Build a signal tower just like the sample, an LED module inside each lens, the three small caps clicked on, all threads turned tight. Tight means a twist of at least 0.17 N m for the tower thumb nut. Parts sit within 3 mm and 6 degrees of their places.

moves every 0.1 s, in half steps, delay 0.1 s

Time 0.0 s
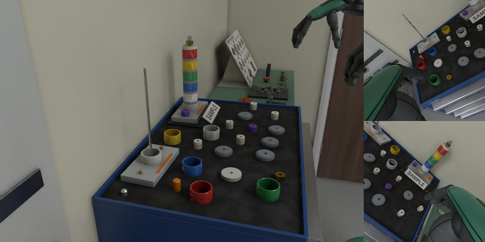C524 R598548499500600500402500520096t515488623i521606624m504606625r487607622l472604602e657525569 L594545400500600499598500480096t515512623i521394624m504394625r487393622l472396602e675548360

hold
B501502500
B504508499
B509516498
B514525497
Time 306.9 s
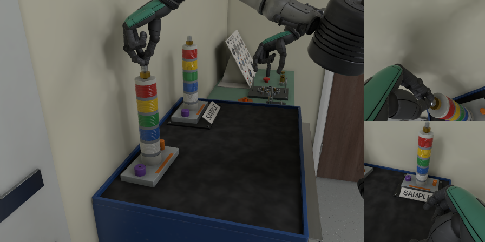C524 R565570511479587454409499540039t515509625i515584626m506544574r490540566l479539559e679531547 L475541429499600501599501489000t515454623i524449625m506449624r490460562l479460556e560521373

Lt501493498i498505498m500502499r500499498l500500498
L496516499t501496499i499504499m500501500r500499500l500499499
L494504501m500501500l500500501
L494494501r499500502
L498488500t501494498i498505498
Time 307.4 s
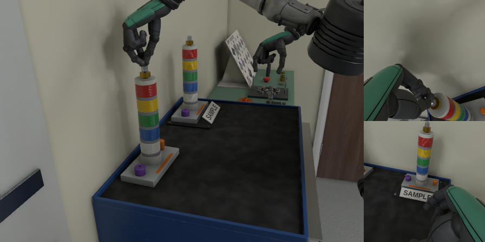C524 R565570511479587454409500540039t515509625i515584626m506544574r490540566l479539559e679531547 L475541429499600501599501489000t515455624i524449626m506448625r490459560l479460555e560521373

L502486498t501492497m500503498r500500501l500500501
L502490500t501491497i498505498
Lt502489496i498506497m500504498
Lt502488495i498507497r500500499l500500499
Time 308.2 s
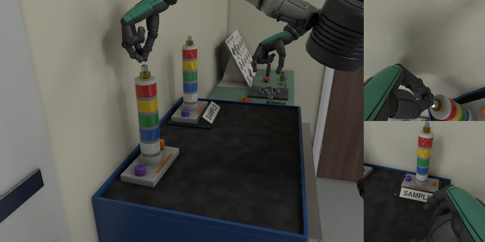C524 R564570511479587454409500540039t515509625i515584626m506544574r490540566l479539559e679531547 L474539429500600500599500489000t515455624i524449626m507448625r490459560l478460555e560519375

L503472495t500521502i503477503m500478502r500501503l500500502
L519476479504502499500t500532501i502468501m501473501r500500506
L539492458508502499500t500530500i499472499m499476499r500500505l500500502
L554516436514500498500i497486497r500500502l500500502e503528376
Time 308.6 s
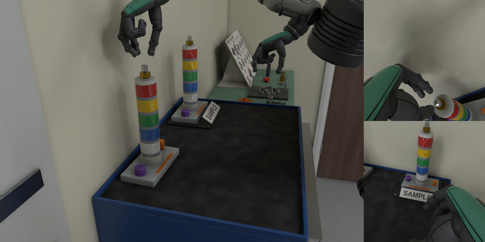C524 R564570512479587454409500540039t515509625i515584626m506544574r490540566l479539559e679531547 L476535427500600501599501489031t515474626i527428628m507428627r490460563l479460556e560518372

L566536422520500495500i498496498m499494499r500500501
L572550419522502495500l500500502
L572550423522502495500
L571554426522502495500l500501501
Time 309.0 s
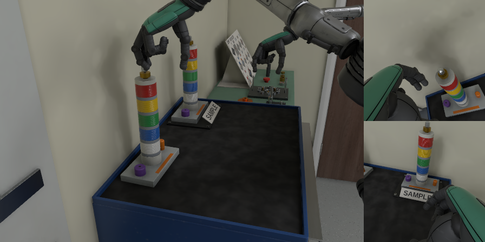C524 R564570511480587454409500540039t515509625i515584626m506544574r490540566l479539559e679531547 L490541413500599514599501488062t515492625i524415625m506415625r490460566l478460558e564527343

L571554426522502495500
L571554426521502493500e583524398
L571556426519502493500l501500501e600512402
L568556424522500495500
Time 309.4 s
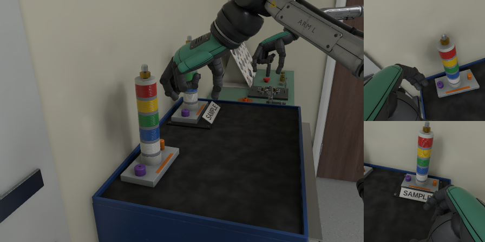C524 R564570511479587454408500540039t515509625i515584626m506544574r490540566l479539559e679531547 L507554396503595531599501488063t515492625i524415625m506415625r490460566l478461559e584536314

L569556426522500495500
L565554432520502495500
L557546442518502496500
L544536454514502496500
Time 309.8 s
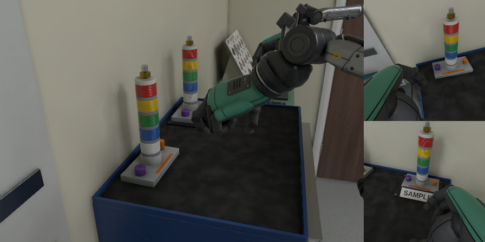C524 R564570511480587454408500540039t515509625i515584626m506544574r490540566l479539559e679531547 L520564383504590543599501488063t515492625i524415625m506415625r490460566l479461560e603535302

L532526467510502497500
L516514484
L503504494
hold
